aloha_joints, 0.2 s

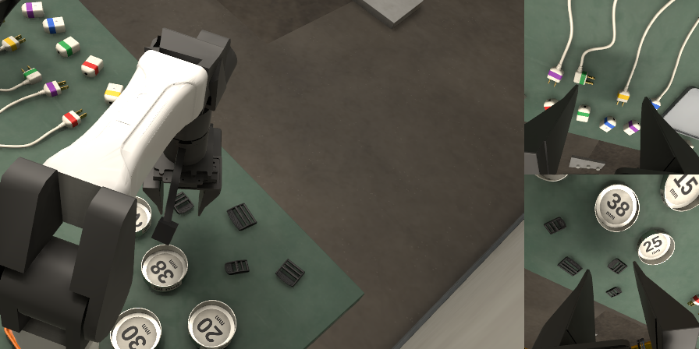R joints 20 16 84 75 87 -20, 366 -196 975, 5 7 -100, -65 76 2, 49. L joints 1 24 73 82 91 3, 396 296 981, 1 2 -100, -3 100 2, 75. Camera 80 -445 1607, 53 26 -81, 61 -78 15
[0.019, 0.415, 1.279, 1.435, 1.593, 0.045, 1.00, 0.352, 0.287, 1.468, 1.315, 1.525, -0.357, 0.65]

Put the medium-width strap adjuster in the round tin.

[0.019, 0.415, 1.279, 1.435, 1.593, 0.045, 1.00, 0.372, 0.322, 1.468, 1.275, 1.509, -0.475, 0.65]
